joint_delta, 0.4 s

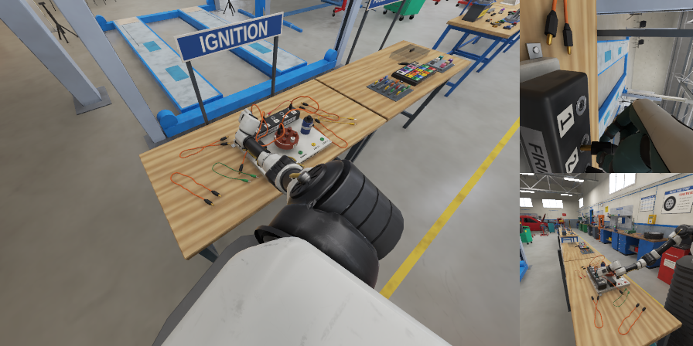R joints 25 30 51 -20 -33 -6, 530 -640 120, -1 -77 -64, 100 -1 0, 3, tips 12 34 123, 16 58 126, 7 45 63, -10 44 56, -22 42 51. Torso joints 445. Base. Head -52 55. Camera 35 -61 736, 35 -45 -82, -79 -61 0

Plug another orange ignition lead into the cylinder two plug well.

R497496477484521522497t514536482i509463478m500500500r500500500l500500500 B500500500
